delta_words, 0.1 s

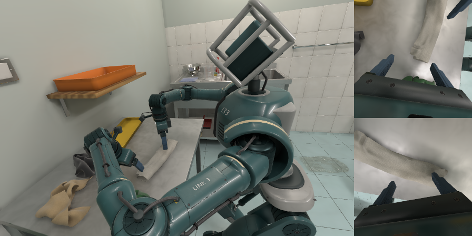R -109 438 683, 0 100 -1, -19 1 98, 95. L -231 424 505, 13 88 45, 95 3 -32, 95. Base. Camera 1330, -4 42 91, 99 10 0

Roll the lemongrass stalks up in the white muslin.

R right 4 up 2 away 12 ccw 8 L right 6 down 1 away 3 tipnear 4 tipleft 1 B500500500
